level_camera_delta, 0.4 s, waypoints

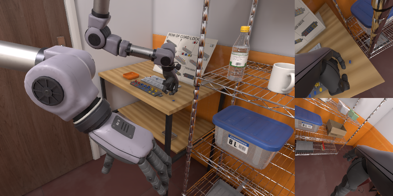R -29 303 274, 0 100 0, 100 0 -9, 96, tips 15 -12 123, 26 105 124, 5 106 125, -16 106 122, -40 102 103. L 98 435 887, -36 89 -27, -63 -45 -63, 5, tips 16 -32 108, 22 -61 110, 5 -43 74, -11 -40 66, -27 -38 59. Base. Camera 1273, 0 45 89, 100 1 0

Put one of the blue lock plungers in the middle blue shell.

R500500500t500500500i500500500 L504501499516445484501t500500500i500500500m500500499r500500500l500500500 B500500500
